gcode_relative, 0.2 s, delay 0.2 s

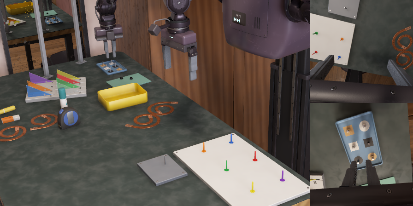R 221 -724 74, 1 0 -100, -94 33 -1, 18. L 374 -35 248, 0 0 -100, 0 -100 0, 110. Base. Camera 1212 1092 811, -50 -75 -43, -82 57 -6

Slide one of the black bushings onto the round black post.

T1 G91 G1 X-2.0 Y45.4 Z-4.3 A0.1 B0.0 C0.2 S17.8
